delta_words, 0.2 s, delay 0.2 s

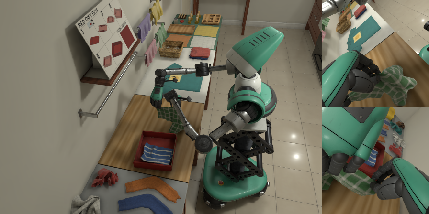R -69 1099 1184, 0 100 1, -31 1 -95, 0, tips 17 46 122, 21 59 126, 5 54 124, -12 51 122, -28 52 109. L 49 1094 1151, 0 100 0, -27 0 -96, 0, tips 16 -46 122, 22 -57 126, 3 -52 124, -12 -50 122, -27 -51 109. Base. Camera 1303, -4 68 73, 100 6 0

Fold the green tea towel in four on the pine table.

R right 8 away 21 tipaway 0t505533479i498474488m500491496r500500500l500500500 L right 8 away 20 tipaway 0t505466478i497525488m501509495r500499500l500499500 B504516503
